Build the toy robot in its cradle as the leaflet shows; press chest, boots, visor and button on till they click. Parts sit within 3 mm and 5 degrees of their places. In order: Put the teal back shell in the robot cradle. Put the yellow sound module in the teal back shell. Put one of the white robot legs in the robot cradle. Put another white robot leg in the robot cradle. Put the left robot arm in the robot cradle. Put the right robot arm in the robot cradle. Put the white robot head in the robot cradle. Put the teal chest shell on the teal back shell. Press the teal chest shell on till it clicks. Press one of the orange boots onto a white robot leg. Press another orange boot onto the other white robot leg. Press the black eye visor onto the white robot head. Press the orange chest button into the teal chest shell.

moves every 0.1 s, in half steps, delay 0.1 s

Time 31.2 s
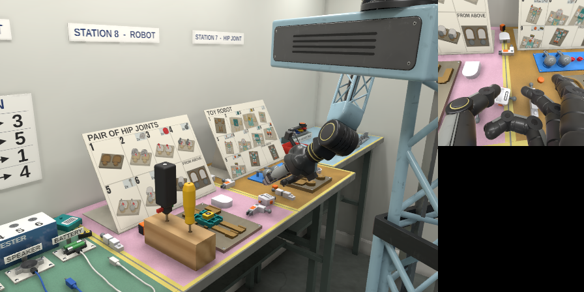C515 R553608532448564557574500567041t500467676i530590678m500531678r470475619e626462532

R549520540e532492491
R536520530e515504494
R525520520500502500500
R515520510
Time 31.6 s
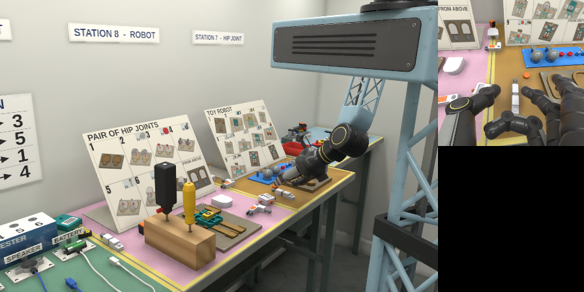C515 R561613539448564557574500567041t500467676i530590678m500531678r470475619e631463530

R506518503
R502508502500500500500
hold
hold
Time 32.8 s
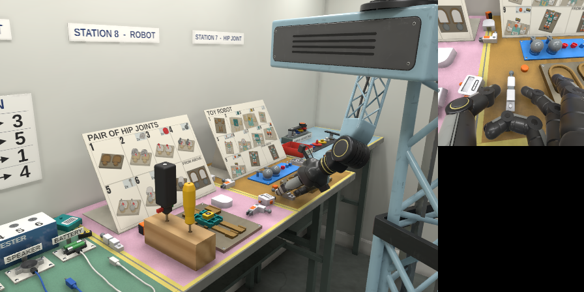C515 R563622540448564556574501568041t500467676i530590678m500531678r470475619e632472530

R500510500
hold
hold
hold
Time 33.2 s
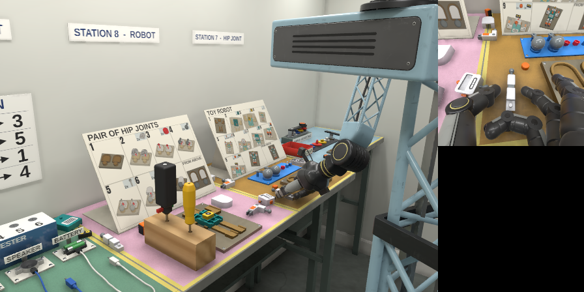C515 R563624540448564556574500568041t500467676i530590678m500531678r470475619e632473530

Rt500513501m500493501
hold
Rt500514500m500492501
Rm500490499
Rm500490499
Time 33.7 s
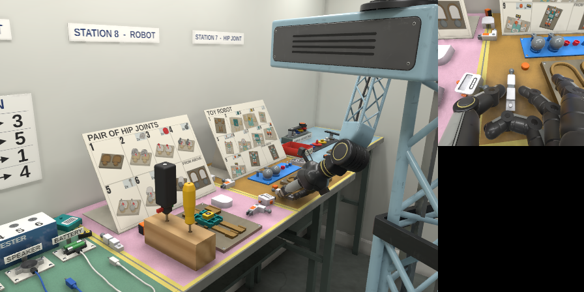C515 R563624540448564556574500568021t500480676i530590678m500523679r470475619e632473530

hold
Rt500504499m500490498
Rt500506499m500488497
Rt500508498m500487495
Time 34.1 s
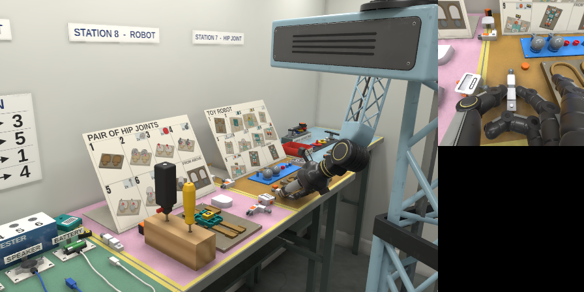C515 R563624540448564556574500568013t500481677i530590678m500518680r470475619e632473530

Rt500510497m500485494
Rt500512496
Rt500513495
hold
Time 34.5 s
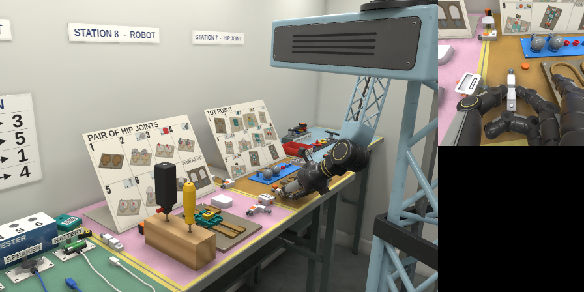C515 R563624540448564556574500568012t500482677i530590678m500518679r470475619e632473530

R500490500
R498476498
R493466491
R485460480500498498500
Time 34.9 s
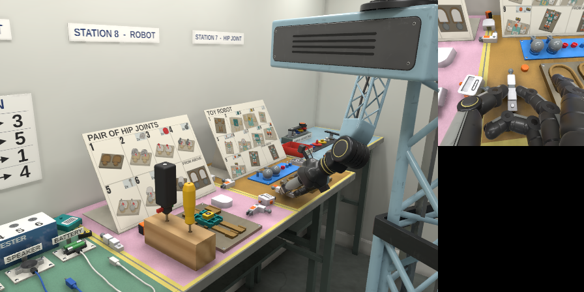C515 R562619539448564556574500567012t500483676i530590678m500519680r470475619e632469530

R468458459
R454458443502496500500
R442464427502496500500
R436470416502496498500e451518515
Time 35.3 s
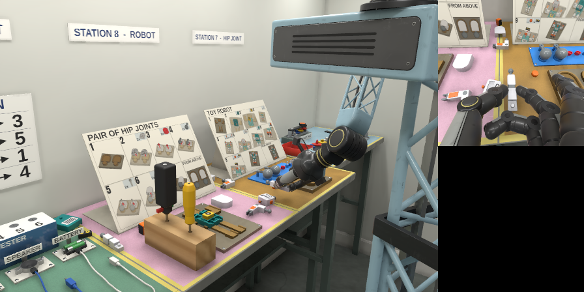C515 R553611528447564556572499569012t500483676i530590678m500519680r470475619e627466532

R432478411502494498500e443534514
R430484411502494498500e444546512
R430490411502494498500e442560508
R431496409502494498500e439570505
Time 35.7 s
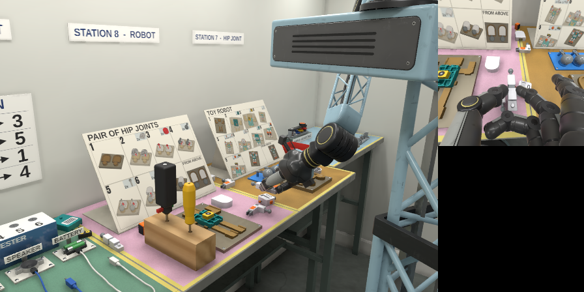C515 R539607509446565554569497572012t500483676i530590678m500519680r470475619e615475535

R430500411502496500500e435576502
R432504411502496500500e434584496
R439506418502496500500
R446510429502496498500
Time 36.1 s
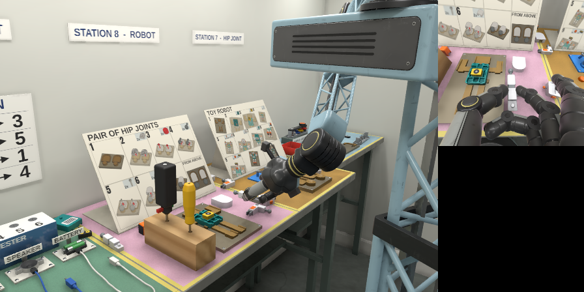C515 R524608491445564553567495574012t500483676i530590678m500519680r470475619e601491535

R454514441502496500500
R461516450502496500500
R471518461
R480520473
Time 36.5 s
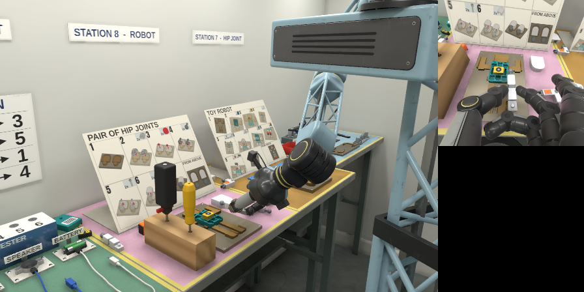C515 R515611480444564553565494576012t500483676i530590678m500519680r470475619e592504532

R490518484
R497514493
R500508500
R500504500
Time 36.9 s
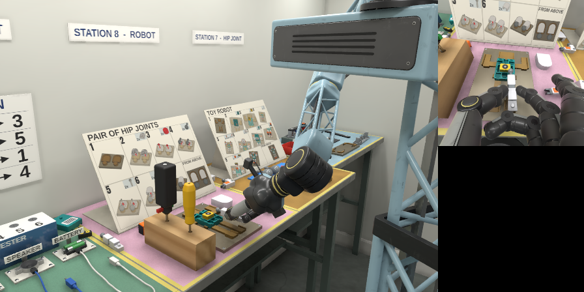C515 R514614478444564553565494576012t500483676i530590678m500519680r470475619e590508530

hold
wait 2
R500502500500502500500
R500506500
R498506498500504500500
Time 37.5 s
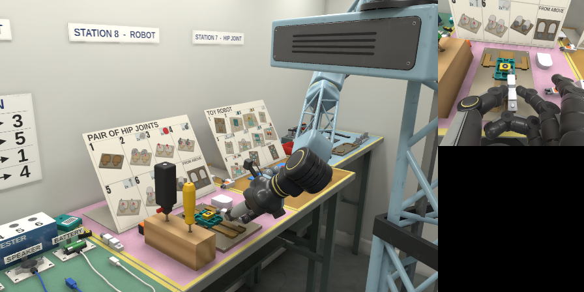C515 R514615478444564553566494575012t500483676i530590678m500519680r470475619e590509530

R498504498500504500500
R498504500500506500500
R500504500500506500500
R500504500
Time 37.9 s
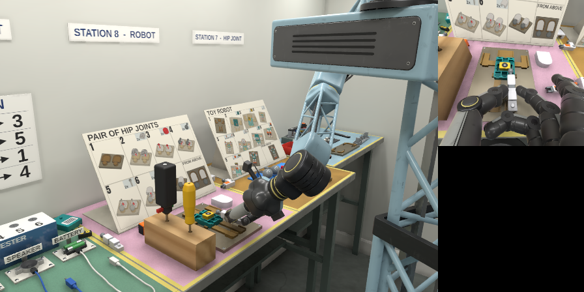C515 R514616478446564555568494573012t500483676i530590678m500519680r470475619e591512529

R500504498500504500500
R498506498500504500500e486506498
R500508498500504500500e474502500
R500508502
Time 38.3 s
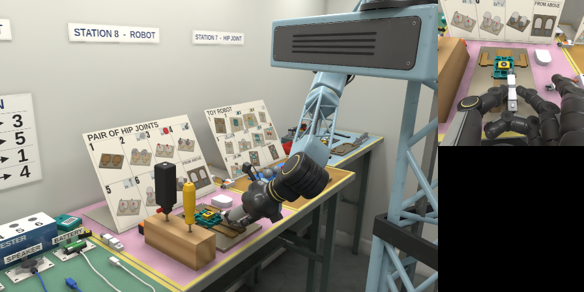C515 R513617478448564557570494571012t500483676i530590678m500519680r470475619e588513529

R500506500
R500506500
R500506500
R500508500e484496502
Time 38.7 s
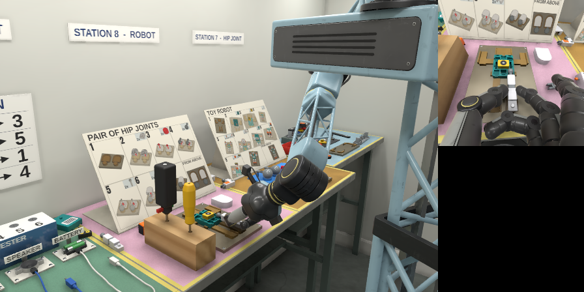C515 R514619478448564557571494571012t500483676i530590678m500519680r470475619e587514528

R500506500e473492502
Re480494501
hold
hold
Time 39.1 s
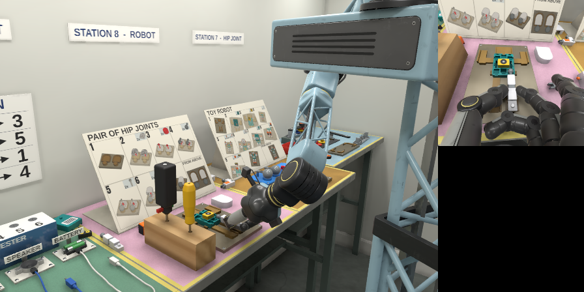C515 R513619478448564557571494571012t500483676i530590678m500519680r470475619e583513529

Rt500488499m500508500
Rt500490497m500507499
Rt500492496
Rt500488499m500508499
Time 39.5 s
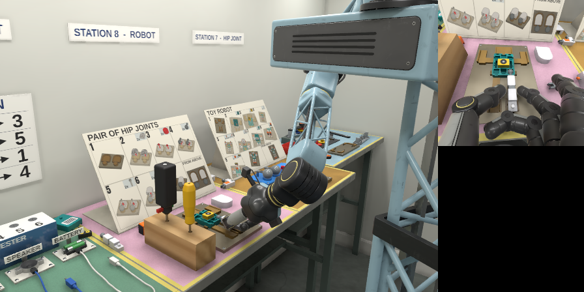C515 R513619478448564557571494571026t500475674i530590678m500525679r470475619e583513528

Rt500492502m500504500
Rt500495503
Rt500500502
Rt500501501
hold
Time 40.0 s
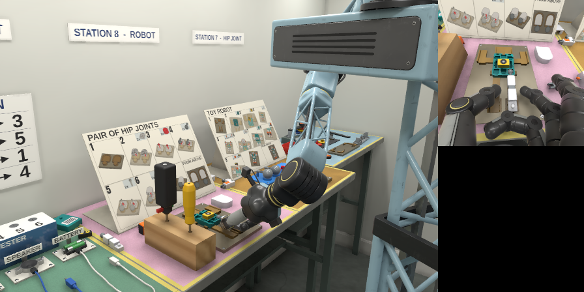C515 R513619478448564557571494571036t500469676i530590678m500528678r470475619e583513529

Rm500500499
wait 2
R500488500
R500472500
R500454500
R500444498
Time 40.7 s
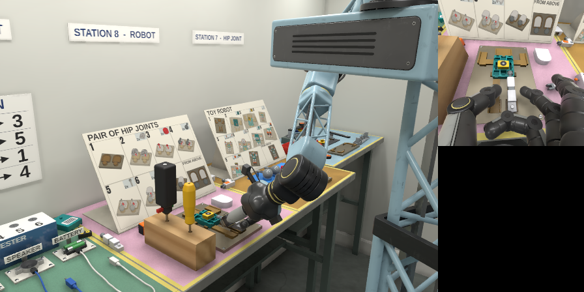C515 R513616478448564557571494571036t500469676i530590678m500529678r470475619e584509530

R500442500
R498448502
R490454513500500500500
R479458521
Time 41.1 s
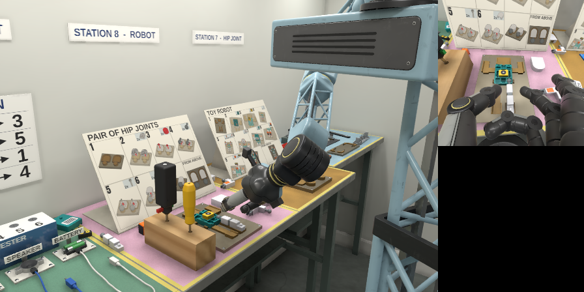C515 R513604478448564557571494571036t500469676i530590678m500529678r470475619e585501532

R461452531
R446444536500500500500
R429440540498500498500
R418440536
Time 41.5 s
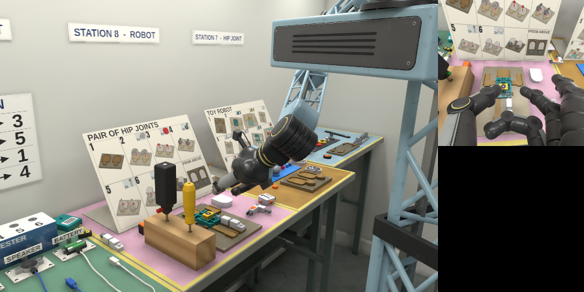C515 R504593485449564557571494570036t500469676i530590678m500529678r470475619e583489536

R409444529498500498500
R401450524496500497500
R396458517496500497500
R394464508494500497500
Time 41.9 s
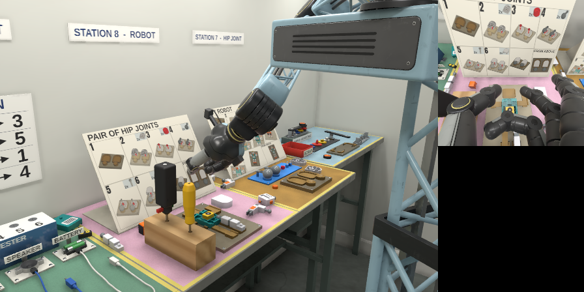C515 R484582491450567555571494570036t500469676i530590678m500529678r470475619e572478536

R391474500493498495500
R388482493493498495500e429488485
R389492486493498495500
R390502478491500495500
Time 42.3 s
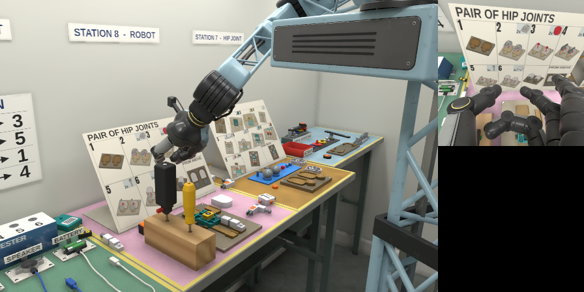C515 R461577491453571552570495571036t500469676i530590678m500529678r470475619e556474533

R393512472491500495500
R398524463490498497500e422526468
R410538454490498497500e426540465
R423552448492498497500e427552459
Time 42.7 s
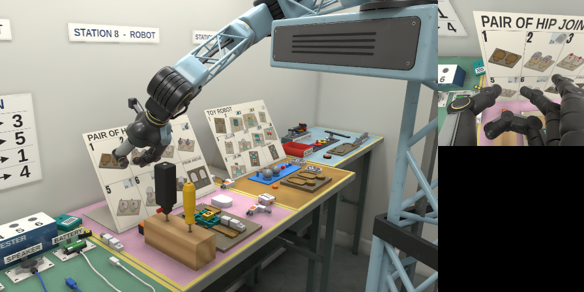C515 R438581485456576547570497571036t500469676i530590678m500529678r470475619e538479526

R442566441494498497500e437562458
R463576436494498499500
R487580439494498499500
R504576446
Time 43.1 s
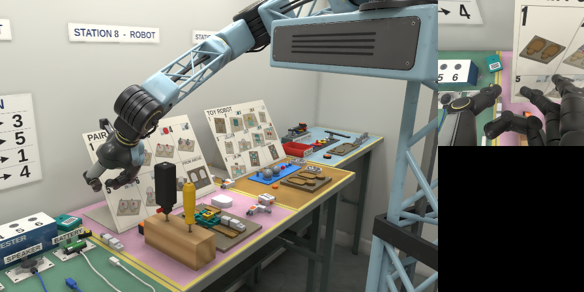C515 R426595472457580543570499572036t500469676i530590678m500529678r470475619e526492518

R517568456
R522558463
R523544471498500500500e504540488
R520534477
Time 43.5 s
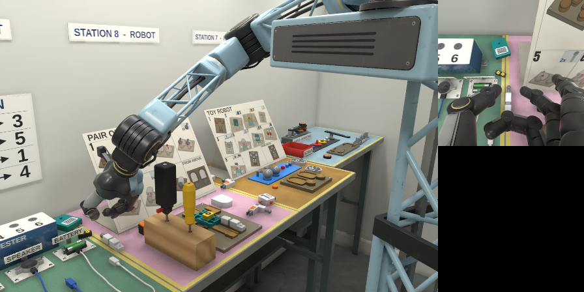C515 R429609463457580542569499572036t500469676i530590678m500529678r470475619e524502513

R516526486
R509518493
R503508496
hold
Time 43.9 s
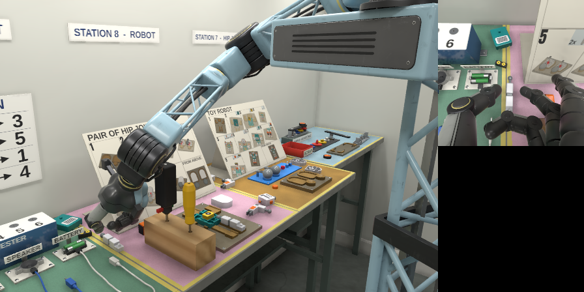C515 R432614460457580542569500572036t500469676i530590678m500529678r470475619e524505512

R500500500
hold
Rt500502500m500498500
hold
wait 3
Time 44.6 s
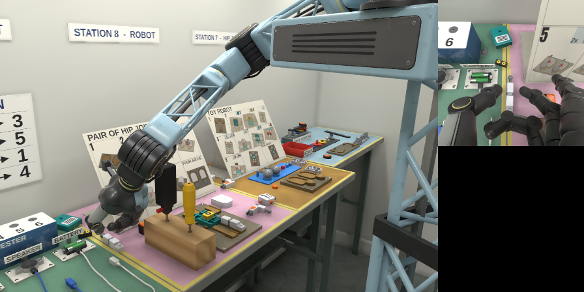C515 R432614460457580541569500572033t500471676i530590678m500527678r470475619e524505512

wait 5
R505506497504500501500
R507512493508498501500
R510514489510498501500
R510514489512498502500
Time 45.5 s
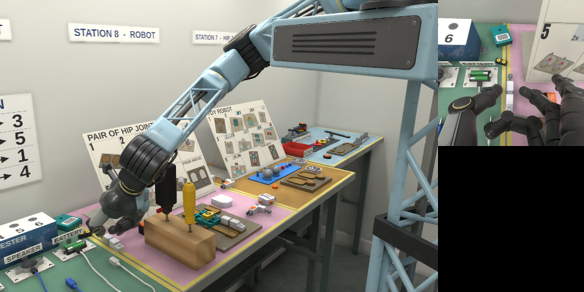C515 R433616459457578545569497573032t500471676i530590678m500527678r470475619e522506510

R510516489510498501500
R507518491508500501500
R505524495504500501500
R502526498
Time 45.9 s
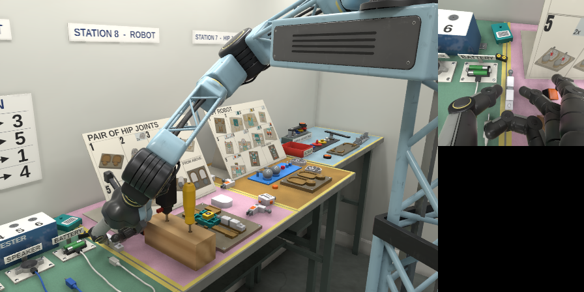C515 R434620457456575549568493573032t500471676i530590678m500527678r470475619e519510507

R500520500
R500512500
R500506500
hold
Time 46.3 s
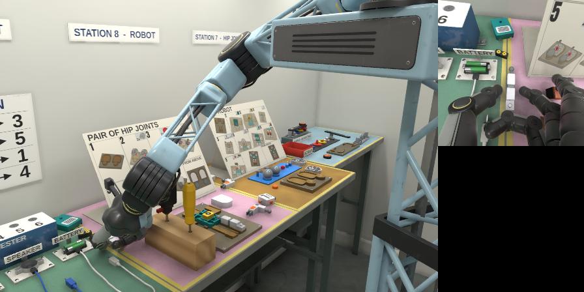C515 R434623457455575549568493573032t500471676i530590678m500527678r470475619e519511506

hold
Rt500511500m500493501
Rt500512500
Rt500511500m500492501
Rm500492499
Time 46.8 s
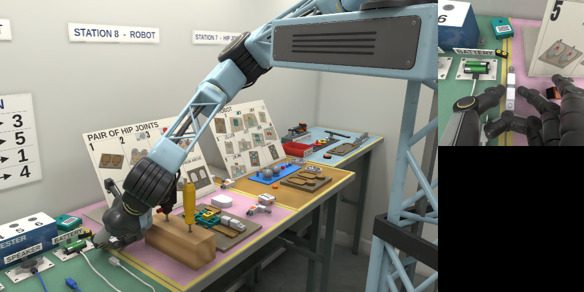C515 R434623457455575548568493573017t500481676i530590678m500521679r470475619e519511506

hold
Rt500504500m500489498
Rt500506499
Rt500508498m500488497
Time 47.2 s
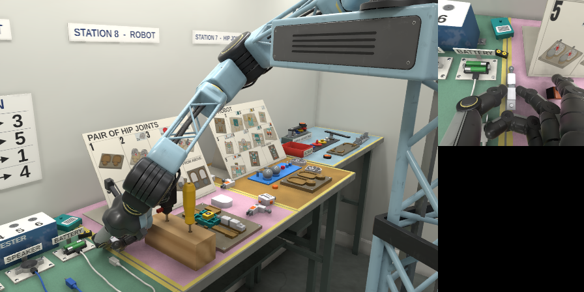C515 R434623457455575548568493573013t500482677i530590678m500518680r470475619e519511506

Rt500510497m500486495
Rt500511496
Rt500512495
hold
R502500500
R502490500500502498500
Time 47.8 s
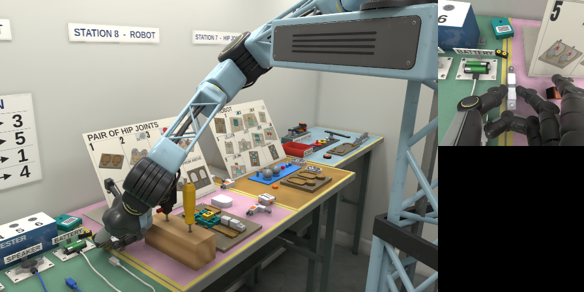C515 R434623457455575548568493573012t500483676i530590678m500519680r470475619e519511506

R500480498499504496500
R498476498495504493500
R500474500495506491500
R502470502495506491500
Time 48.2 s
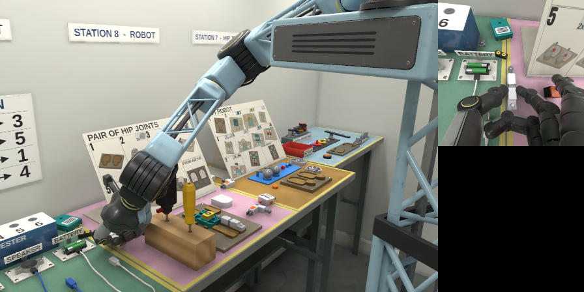C515 R434620457459578548570492571012t500483676i530590678m500519680r470475619e518508507

R500468500495504491500e502484510
R494470501
R485472504
R465468505
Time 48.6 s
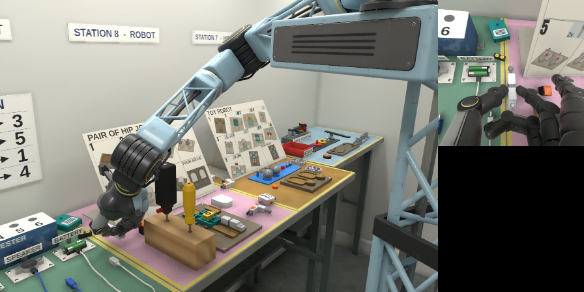C515 R434613457464581547571491570012t500483676i530590678m500519680r470475619e518505508

R448464507
R432454510
R421442515
R419426516500500498500e469456489
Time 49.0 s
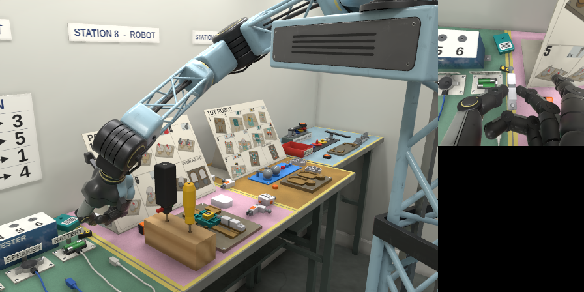C515 R422605459465581547571491570012t500483676i530590678m500519680r470475619e512498506

R429418518e477454494
R444408524502498498500e484444502
R461400529503498496500e494436511
R489396531503498496500
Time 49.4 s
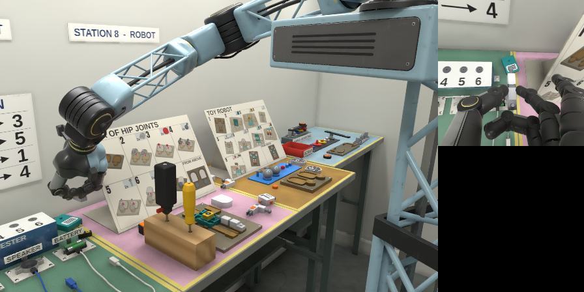C515 R408586464466581548570488570012t500483676i530590678m500519680r470475619e508486506

R517398533505498497500
R550408534507498495500e535434538
R570420531507498495500e548440544
R587438527507498495500e556450545
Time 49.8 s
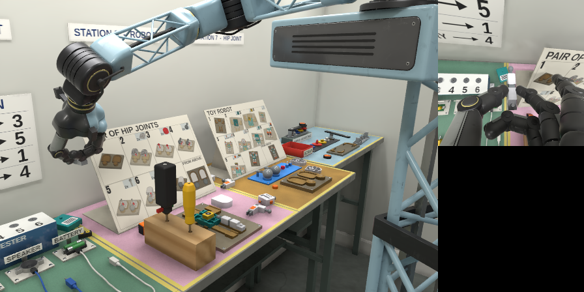C515 R414566470468581550569484571012t500483676i530590678m500519680r470475619e516472514

R597450525507498497500e560454543
R606468522507498497500e561464539
R610480518507498495500
R613492515507500497500e560478533
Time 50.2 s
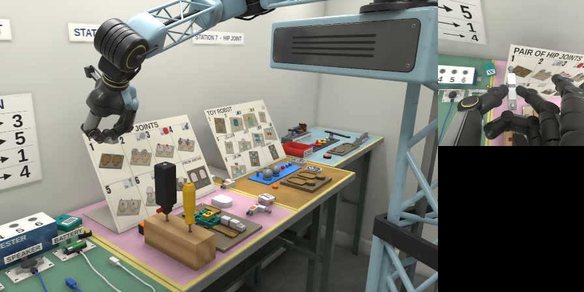C515 R435556475468579553567479572012t500483676i530590678m500519680r470475619e529463523

R615506513509500497500e554490528
R614518509509498497500e554500528
R610526506506498499500e546506519
R609542502506500499500e540520518
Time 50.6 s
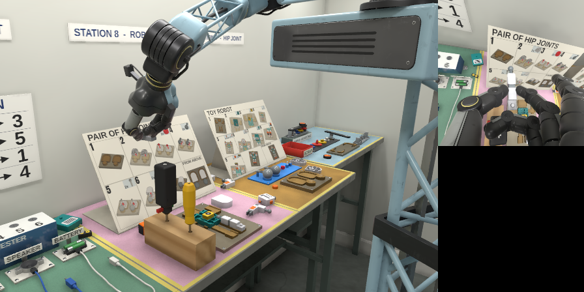C515 R459558477467576556565475572012t500483676i530590678m500519680r470475619e541463529

R603548501506500499500e532526515
R600562497506498499500
R592568493
R584576492504500499500e514560502
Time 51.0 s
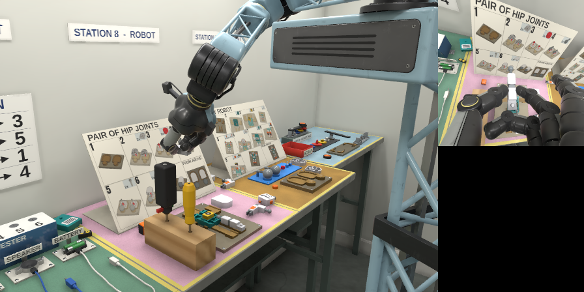C515 R480569477466574559564472572012t500483676i530590678m500519680r470475619e547470531

R576584491504500499500e510572498
R569590488e505574493
R563592485502500498500e501576490
R551588485e502574488
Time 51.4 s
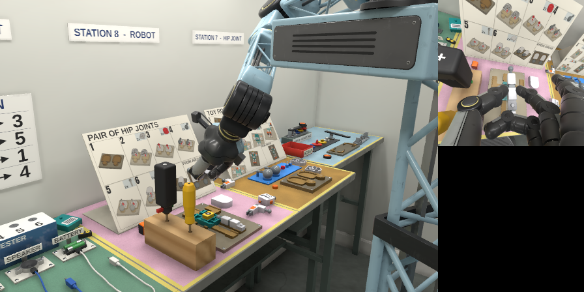C515 R496587475466572560564470571012t500483676i530590678m500519680r470475619e549485530

R543584486502500500500
R532576487
R526566488
R518552490
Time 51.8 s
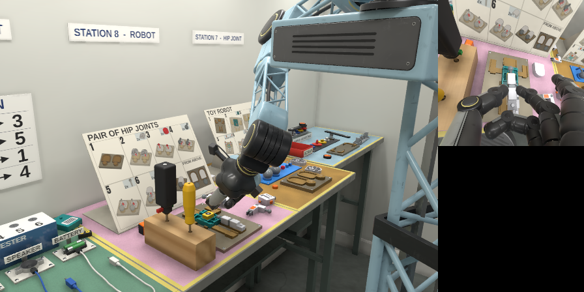C515 R504604472466571561564470571012t500483676i530590678m500519680r470475619e549499526

R513540492
R511530494
R507520497
R504510499
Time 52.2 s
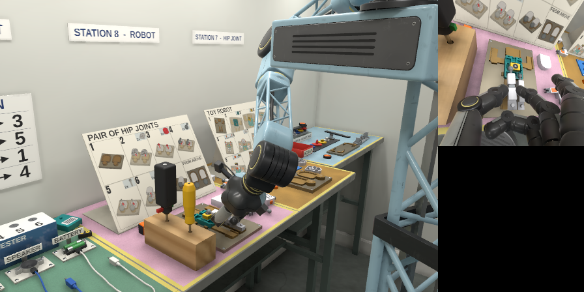C515 R507613470466571561564469571012t500483676i530590678m500519680r470475619e548504525

hold
R500500500
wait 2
R500502500500500498500
R500506500502502498500
